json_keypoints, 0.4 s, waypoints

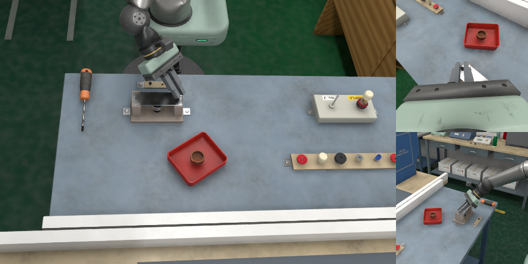R 553 -6 93, 52 51 -68, 70 -71 0, 8. Base. Camera 1269 -106 1067, -51 13 -85, 7 99 10
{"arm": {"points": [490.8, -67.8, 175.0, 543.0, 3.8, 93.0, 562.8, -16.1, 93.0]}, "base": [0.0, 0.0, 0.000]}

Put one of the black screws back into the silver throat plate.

{"arm": {"points": [491.0, -67.8, 168.1, 545.9, 1.0, 86.0, 560.1, -13.2, 86.0]}, "base": [0.1, 0.0, 0.000]}
